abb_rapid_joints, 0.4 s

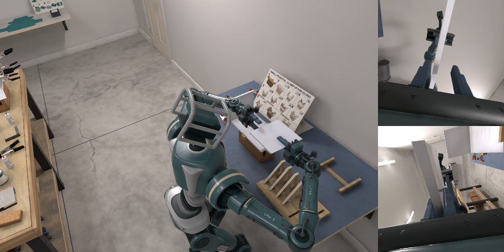R joints 77 72 -68 117 -10 46 15, 393 -118 1168, 2 100 -1, 0 -1 -100, 9. L joints 88 58 -80 124 -10 25 -165, 365 8 1176, -1 -100 1, 0 1 100, 43. Torso joints 363. Base. Camera -325 -876 2163, 27 71 -65, 89 -44 -12
T_ROB_R: MoveAbsJ [76.9,71.9,-68.5,116.8,-10.2,45.8,14.6], vmax, fine, tool0;
T_ROB_R: g_MoveTo 9.4;
T_ROB_L: MoveAbsJ [88.1,58.0,-80.4,124.4,-10.1,24.9,-164.8], vmax, fine, tool0;
T_ROB_L: g_MoveTo 42.8;
Set_torso [362.9];
Set_base [0.0,0.0,0.0];

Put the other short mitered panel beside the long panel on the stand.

T_ROB_R: MoveAbsJ [76.8,72.0,-69.0,117.0,-9.7,45.6,13.6], vmax, fine, tool0;
T_ROB_R: g_MoveTo 0.4;
T_ROB_L: MoveAbsJ [84.3,47.5,-78.5,123.2,-24.3,17.0,-154.0], vmax, fine, tool0;
T_ROB_L: g_MoveTo 23.8;
Set_torso [365.5];
Set_base [-0.1,0.0,0.0];
